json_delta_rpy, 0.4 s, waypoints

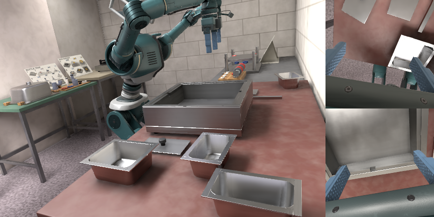R 483 -203 296, 0 0 -100, 0 100 0, 110. L 421 232 298, 0 0 -100, 0 -100 0, 110. Base. Camera 711 -1249 383, -41 87 -29, 91 38 -14

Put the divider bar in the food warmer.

{"right": {"position": {"x": -0.2, "y": -0.2, "z": 0.0}}, "left": {"position": {"x": -0.3, "y": -0.2, "z": 0.2}}, "base": {"forward": 30.2, "left": 30.1, "turn_left": -0.8}}
